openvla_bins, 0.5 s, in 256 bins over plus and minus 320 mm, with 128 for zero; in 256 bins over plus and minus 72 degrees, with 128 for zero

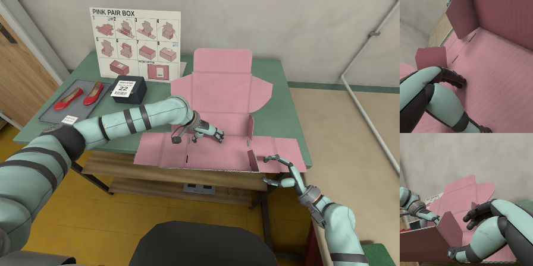R 206 114 535, -92 -8 39, 17 -97 20, 46, tips 13 11 104, 18 74 105, 4 67 105. L 28 29 651, 2 51 86, -100 2 1, 81, tips 13 7 102, 18 -89 104, 4 -90 105. Base. Head 6 50. Camera 1407, -1 -59 -81

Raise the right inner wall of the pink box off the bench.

163 145 124 76 121 147 207 128 127 128 128 127 128 128 129 128 128 128 128 128 128 128 255 128 128 128 128 128 128 128 128 128 128 128 128 128 128
